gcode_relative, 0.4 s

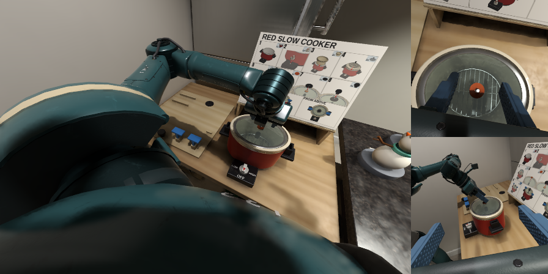R 521 -168 341, -17 97 -18, 99 17 0, 110. L 461 205 188, 55 17 -82, 28 -96 -1, 60. Base. Head 50 49. Camera 80 60 503, 42 51 -75, 77 -64 0

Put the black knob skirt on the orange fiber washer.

T2 G91 G1 X10.3 Y67.4 Z20.5 A0.8 B-3.4 C0.0 S72.1
